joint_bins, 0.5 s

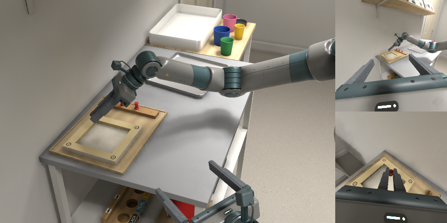R joints 52 27 -33 84 -141 70 11, 859 -230 916, 70 22 -68, 30 -95 0, 15. L joints 15 32 15 135 -94 72 -10, 528 206 1079, 56 -81 -16, -81 -58 12, 128. Torso joints 671. Base. Camera 514 849 1726, 7 -81 -58, -100 -9 0

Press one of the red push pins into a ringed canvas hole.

153 96 117 55 136 97 93 0 128 128 128 128 128 128 128 255 128 128 128 128
